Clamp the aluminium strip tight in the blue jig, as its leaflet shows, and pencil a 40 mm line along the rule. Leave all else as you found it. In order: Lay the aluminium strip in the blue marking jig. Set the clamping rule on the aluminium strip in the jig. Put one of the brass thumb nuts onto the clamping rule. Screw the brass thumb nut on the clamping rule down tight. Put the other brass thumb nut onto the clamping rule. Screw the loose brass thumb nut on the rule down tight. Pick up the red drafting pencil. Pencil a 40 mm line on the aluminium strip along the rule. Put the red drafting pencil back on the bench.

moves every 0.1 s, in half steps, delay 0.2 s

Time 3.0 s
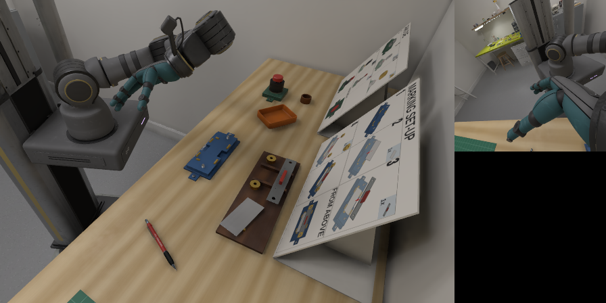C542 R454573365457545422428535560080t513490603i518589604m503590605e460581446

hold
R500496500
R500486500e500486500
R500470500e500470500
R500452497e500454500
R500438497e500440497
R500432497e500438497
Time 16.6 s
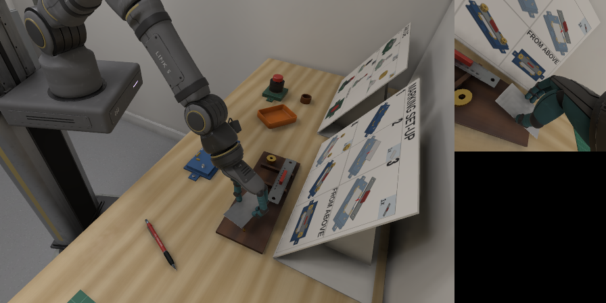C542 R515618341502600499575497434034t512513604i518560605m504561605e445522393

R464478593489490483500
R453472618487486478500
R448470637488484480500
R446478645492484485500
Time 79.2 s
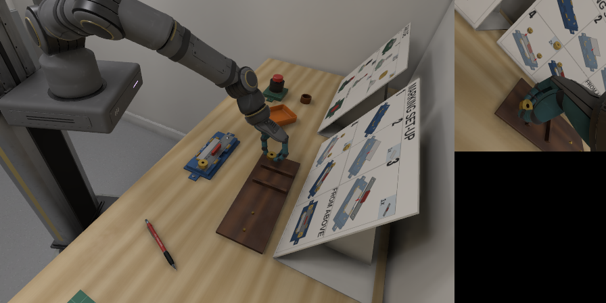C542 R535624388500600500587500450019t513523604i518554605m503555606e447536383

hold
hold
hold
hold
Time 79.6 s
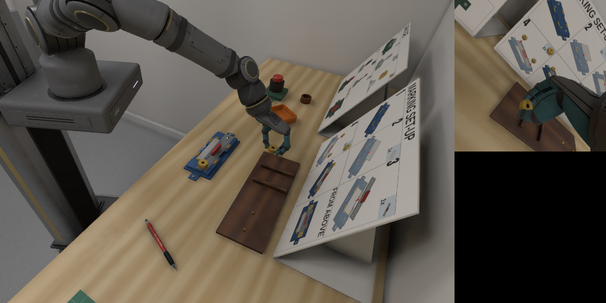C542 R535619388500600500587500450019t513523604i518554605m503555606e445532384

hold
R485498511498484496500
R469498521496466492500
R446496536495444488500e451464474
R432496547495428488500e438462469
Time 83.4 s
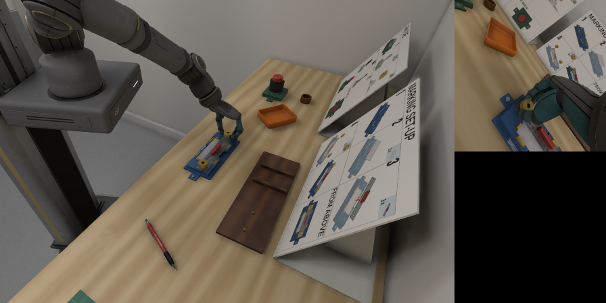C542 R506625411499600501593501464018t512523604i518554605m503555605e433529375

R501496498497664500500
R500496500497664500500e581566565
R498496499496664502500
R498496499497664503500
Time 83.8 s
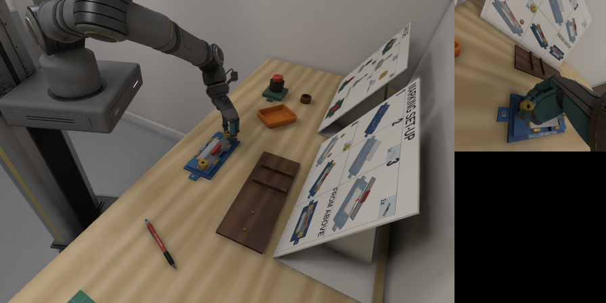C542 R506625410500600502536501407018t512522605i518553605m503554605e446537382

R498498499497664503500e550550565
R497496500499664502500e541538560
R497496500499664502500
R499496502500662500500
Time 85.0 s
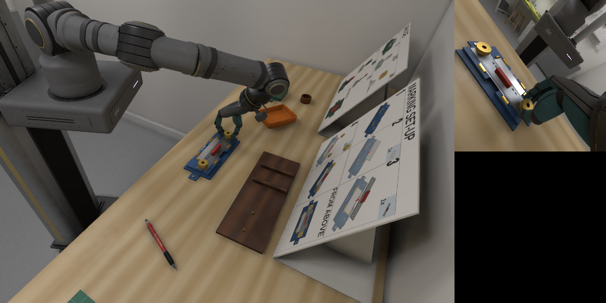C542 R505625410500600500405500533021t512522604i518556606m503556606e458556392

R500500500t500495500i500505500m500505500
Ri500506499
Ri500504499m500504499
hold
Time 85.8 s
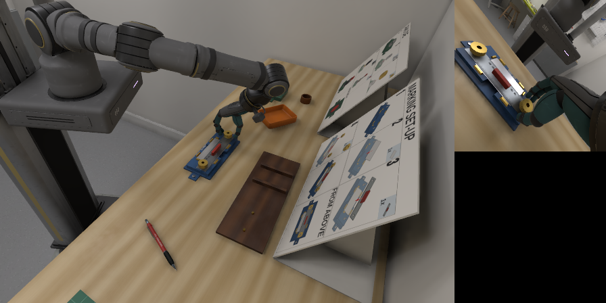C542 R505625410500600500406500535033t512517604i518563605m503563605e457556391

R500498500500344500500i500499500
R502498501500338500500
R502498501499336502500
R502498501499334502500e480438483
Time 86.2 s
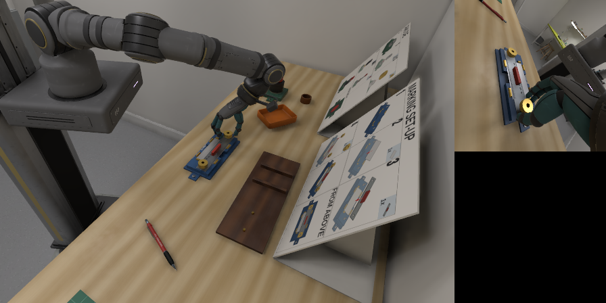C542 R505625410501600501405501470033t512517604i518562605m503563605e459553396

R500498503499334502500
R499498502500334500500
R497498503500334500500
R497498503500336500500e437428447
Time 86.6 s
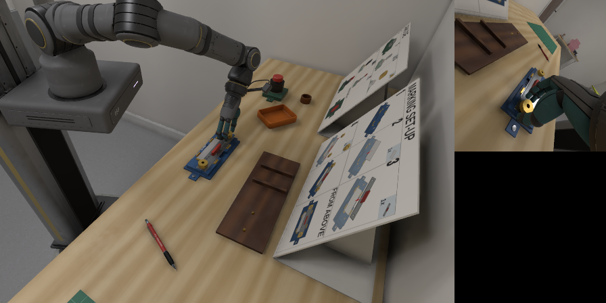C542 R506625410500600501459501409033t512516604i518562605m503563605e457544395

R495500503500336500500
R495500503500336500500
R495500503500334500500e410444440
R493500502500334500500
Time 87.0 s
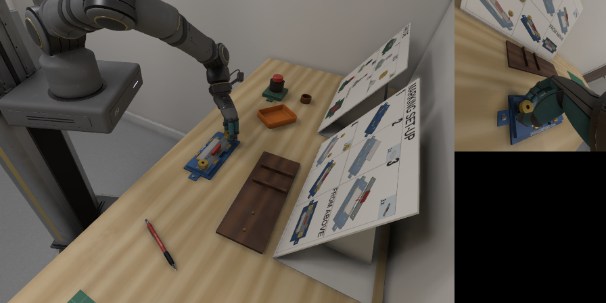C542 R506625410500600501541500409033t512516604i518562605m503563605e449534388

R493500502500334500500
R493498499501334498500
R494498498501334498500
R495498496501336498500
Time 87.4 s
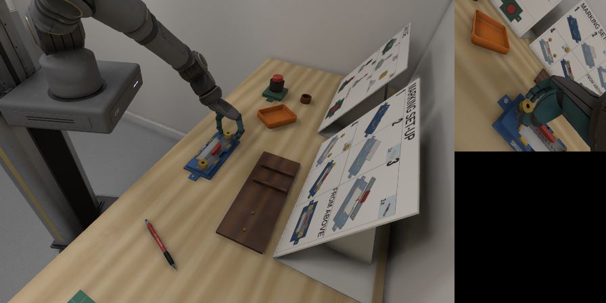C542 R506625411499600500596501471033t512516604i518562605m503563605e437526380

R498496496503336497500
R501494496503336500500
R500494494503336500500
R499496492500334503500e573556525
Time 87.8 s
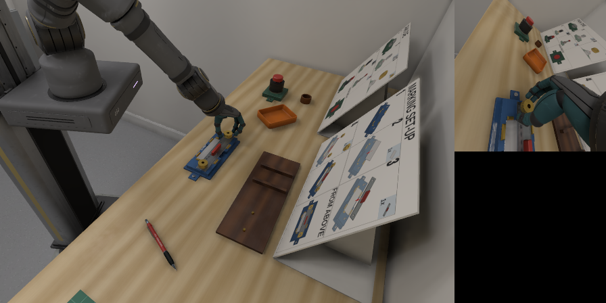C542 R505625411501600500585500553033t512516604i518562605m503563605e434519383

R498500490499334502500
R499500492499336502500
R501502493499336502500
R502500494499336502500
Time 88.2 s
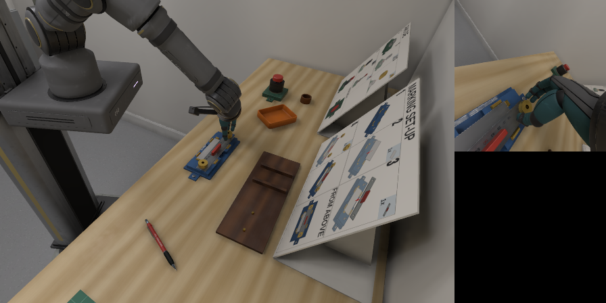C542 R505625411501600500516499599033t512516604i518562605m503563605e443525387

R504500495499336502500
R505500497499336502500
R506500500499342502500t501504500i500497500m500497500
R507500501497358500500t501505500i500496500m500496500
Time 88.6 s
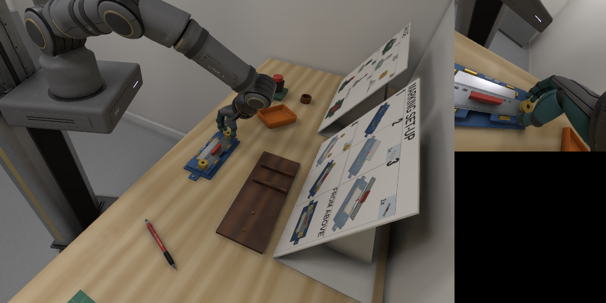C542 R505625410501600501437500578033t512516604i518562605m503563605e454538393

R506500502497374500500m500496500
R505500504500392500500t500504500i500496500m500496500e512516520
R505498504500422500500t500499500i500496500m500496500e503516497
Rm500496500
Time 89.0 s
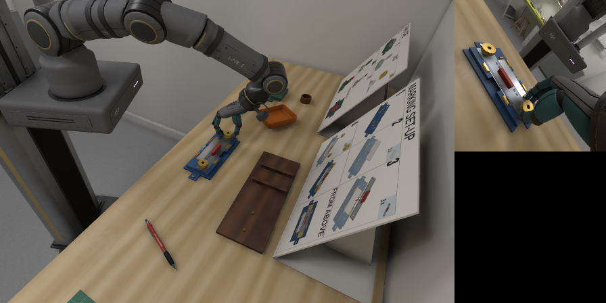C542 R505625409500600500401500515025t513520605i518558605m503559605e461544403

Ri500496500m500495500
Ri500496500m500496500
Ri500501500m500495500
R503500500t500505499i500498499m500499499
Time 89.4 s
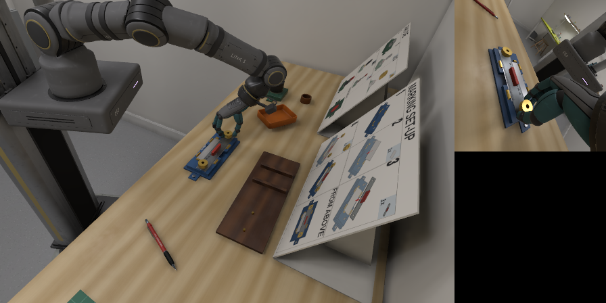C542 R505625410499600500401500489022t513519605i518555605m503554605e461546403

R503500500500508500500t500511498i500495499m500498499
R503500500500548500500t501515497i500491498m501497498
R500500500500592500500t500510498i500493498
R497500500500632500500t501510498i499492498m501494498
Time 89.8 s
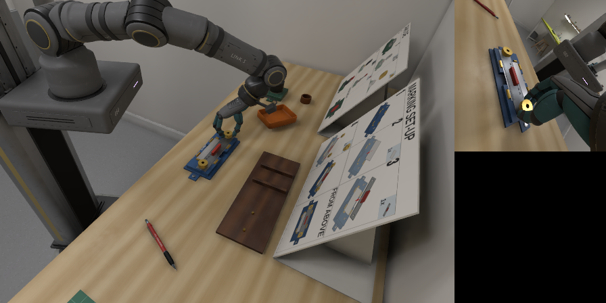C542 R505625410500600500401500490020t513522604i518555605m503555605e461546403

R497500500500652500500t500508498i499494498
R499500502500662500500t501509498i499493498m500494498
R500500500502664501500t501511497i499492498
R500500500502666501500t502513497
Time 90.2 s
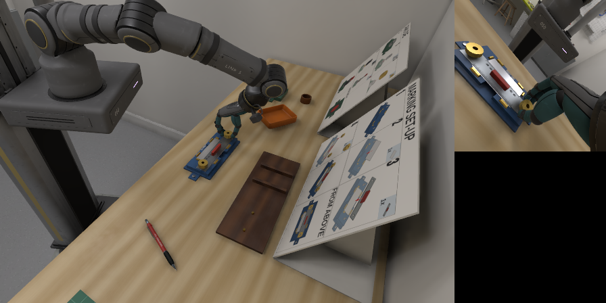C542 R505625410500600500413500549019t513522604i518554605m504554605e459547397

R500500500503666500500m500494498
R502500501502668501500i499491497
R500500500502668501500
R500500500502668501500
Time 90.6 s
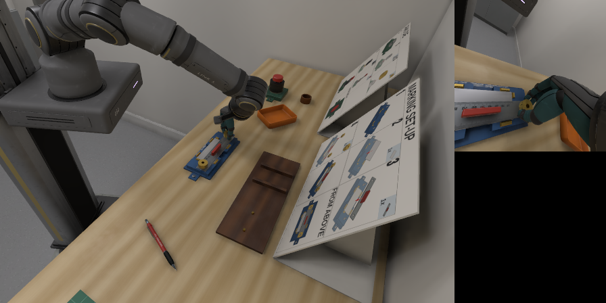C542 R505625410500600500478500598019t514522604i518554605m504554605e449538385

R500500500502666501500
R500500500500666500500
R500500497500664500500
R500500497500664500500
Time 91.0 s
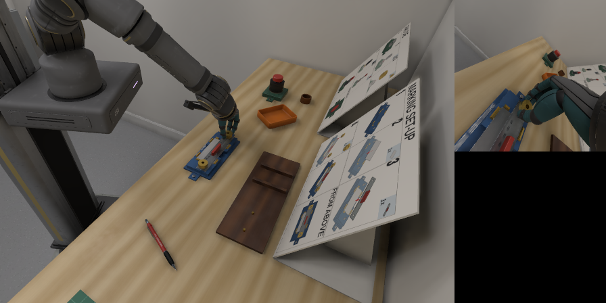C542 R505625411499600501568500574018t514521605i517553605m504553605e435523381

R500500497500664500500t500514496i500494498m500496499e521460559
R500500497497664500500
R498500496497666500500e556492570
R498500496496666502500
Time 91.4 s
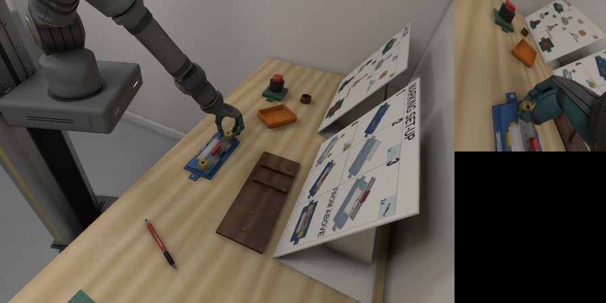C542 R506625411500600502600500509018t513522605i517552605m503553605e434518385

R498500496496664502500
R497500497497664503500e574550549
R497500497497664503500
R496500499500664503500
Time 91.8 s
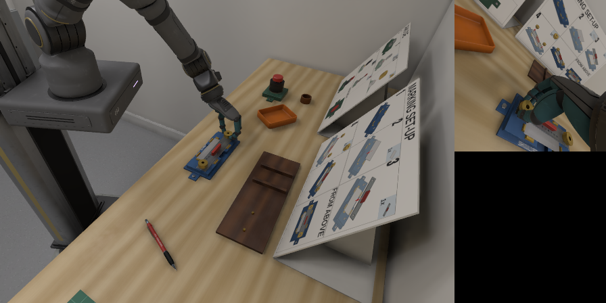C542 R506625410501600501573500431018t513522605i518553605m503553605e443517395

R497500500500664503500
R497500500500664503500
R497500500500664503500
R496500502500664503500
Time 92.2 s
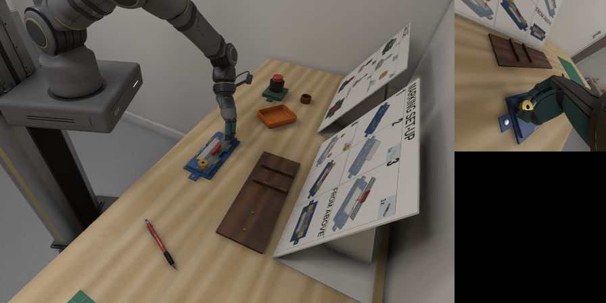C542 R506625410501600501497501400018t513522604i518553605m503554605e453526401

R496500502500662503500
R496500502500662503500
R497500500502662501500
R497500500502664501500
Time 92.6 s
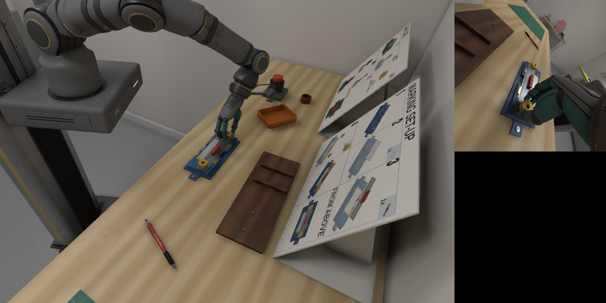C542 R506625409500600500417500444018t513522604i518554605m503554606e460541404

R499500502502656501500t501509497i500494498m500495498
R499500502502622501500t500503499i500498499m500498499e484528447
R502500501500578503500t500499500i500501500m500501500
R502500501500540500500t500499500i500501500m500502500
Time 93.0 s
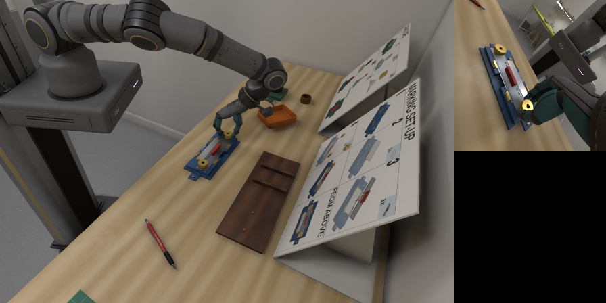C542 R505625410500600500401500513019t513522604i518554605m503554606e461547400

Rt500498500i500502500m500502500
R500500500500506500500t500497500i500502500m500502500
Rt500495500i500506500m500507500
Rt500496500m500506500
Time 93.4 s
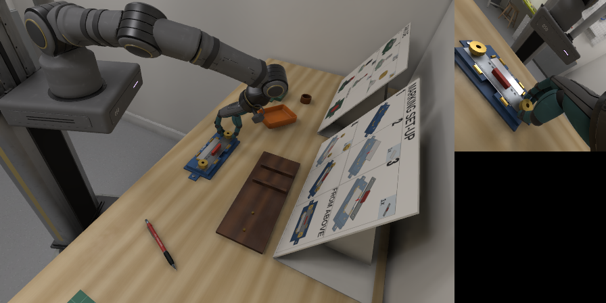C542 R505625410500600500407500537023t513520604i518556605m503557606e459549396

hold
R500498497500492500500
R500498497500452500500
R500498497500406500500
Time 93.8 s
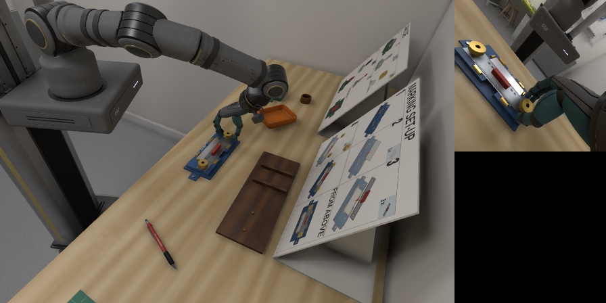C542 R505625410500600500407500537033t513516604i518562605m503563606e459550396

R500498500500368500500m500499499
R502498501500346500500
R502498501498338499500
R503498500498336499500
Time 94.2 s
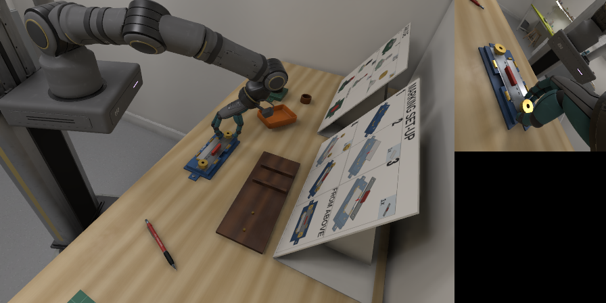C542 R505625410500600501401500484033t513516604i518562605m503562605e461547401

R502498501498334499500
R502498501499334502500
R500498503499334502500
R499498504499334502500e451418474
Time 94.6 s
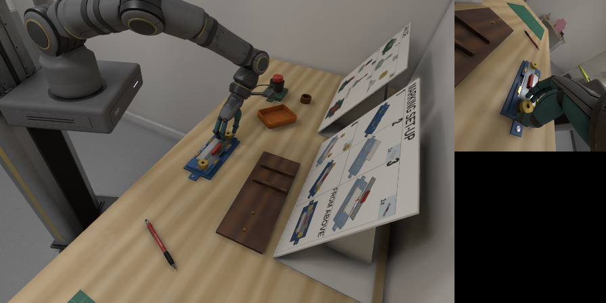C542 R506625410501600500437501422033t513516604i518562605m503562605e459540403

R497498503500336500500
R496498505500336500500
R495498503500336500500
R495500503500334500500e425440455
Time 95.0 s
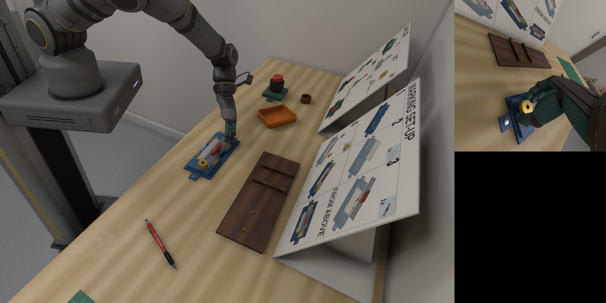C542 R506625410500600500517500402033t513516604i518562605m503562605e453528400

R493500502500334500500
R493500502500334500500e427472441
R492500501500334500500
R493500499500336500500
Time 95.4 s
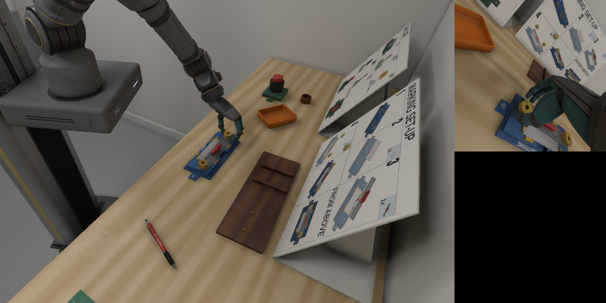C542 R506625410501600500585499448033t513516604i518562605m503562605e443518394

R493500496502336501500
R494500495502336501500e482542441
R495500491500336500500e506556453
R496500489500334500500
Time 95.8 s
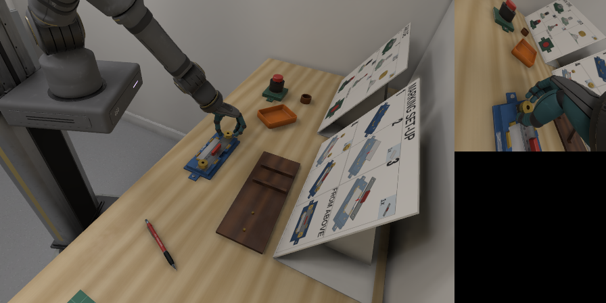C542 R505625411500600500596500529033t513516604i518562605m503562605e434517386

R499500489501334498500
R501500490502336501500
R502500491502336501500
R504500493499336502500
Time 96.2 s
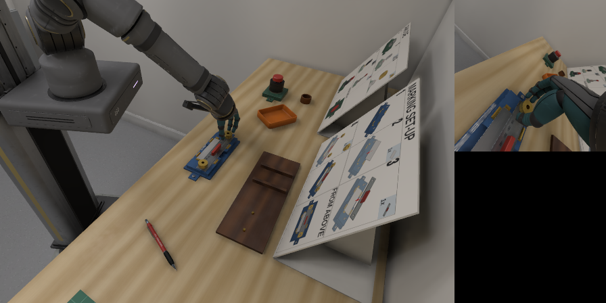C542 R505625411501600500531500595033t513516604i518562605m503562605e439529379

R505500494500336500500
R504500495499336502500
R505500497499336502500
R506500500499336502500t500502500i500498500m500498500
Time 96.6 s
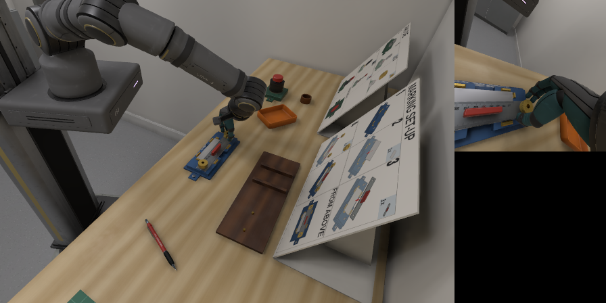C542 R505625410501600500458500591033t513516604i518562605m503562605e448538384

R506500502499336502500t500504500i500496500m500496500
R506500502499344502500t500504500
R506498502499384502500t500504500i500496500m500496500
R505498504499430502500t500503500i500496500m500496500
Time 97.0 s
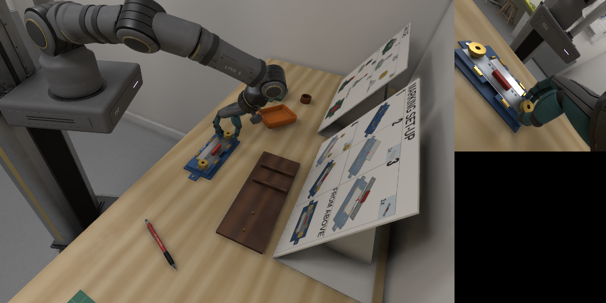C542 R505625409501600500402501519027t513519604i518559605m503559605e460547399

R503498503t499503500i500496500m500496500
Rt499504500i500496500m500496500
Rt499499500i500496500m500501500
Rt500501500i500499500m500499500
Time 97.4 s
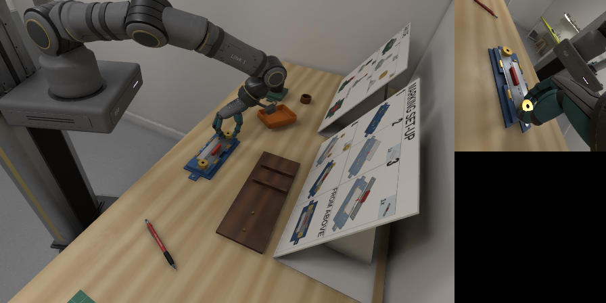C542 R505625410500600500401500489021t513521604i518555605m503556605e461546403

R500500500500508500500t500507498i499497499m500498499
R500500500500546500500t501512497i499494498m500496499
R498500499501592498500t500509498i499495498
R498500499501632498500t501509498i500494498m501496499
R498500499500652500500
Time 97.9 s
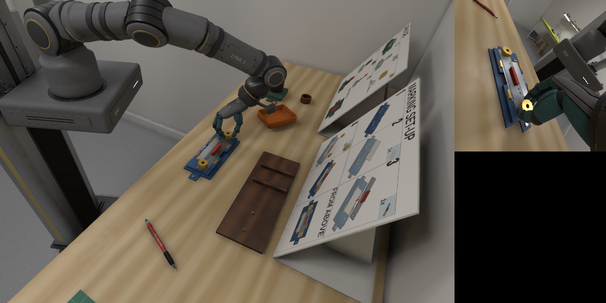C542 R505625410500600500400500498019t513523604i518554605m503555605e461547402

R497500500502662501500
R499498502502664501500t502511498i499493499m500495499
R499498502502666501500t502512497i499493498m500495498
R500498500502666501500t502513497i499492498
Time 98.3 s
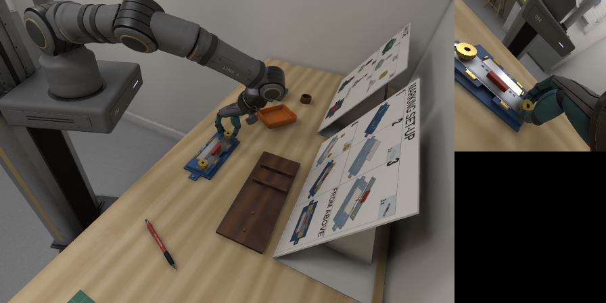C542 R505625410501600499419501558019t512523604i518554605m504555605e457546394

R500500500503666500500
R500500500503666500500
R500500500503666500500
R500500500502666501500
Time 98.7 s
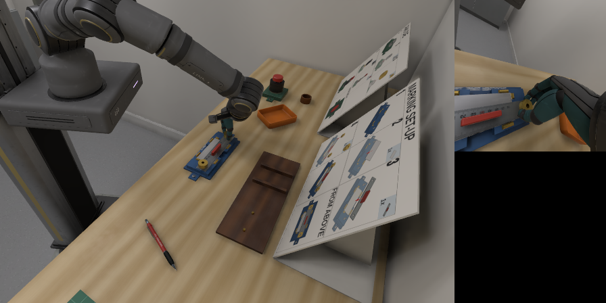C542 R505625410500600499489501599018t513523604i518554605m504555605e446535382

R500500500502666501500
R498500499500666500500
R500500497500666500500
R500500497499664502500
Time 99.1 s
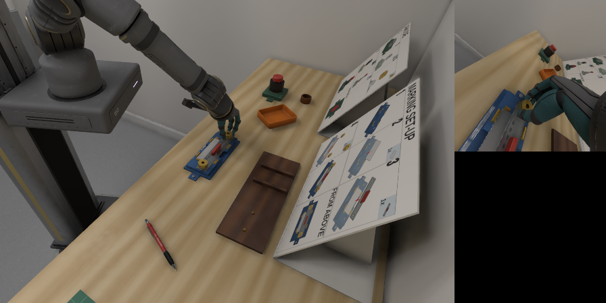C542 R505625411500600500567500574018t513522605i518553605m504554605e435524380

R500500497497664500500e542472572
R500500497497664500500
R500500497497664500500
R500500497497664500500e572532558
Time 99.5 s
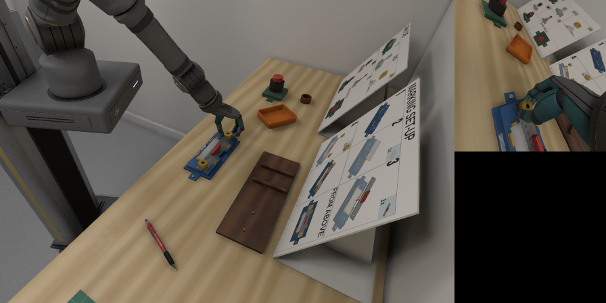C542 R506625411500600502600500499018t512522604i518553605m504554605e436517388

R500500497497664503500
R498500499497664503500
R498500499499664504500
R498500499500664503500
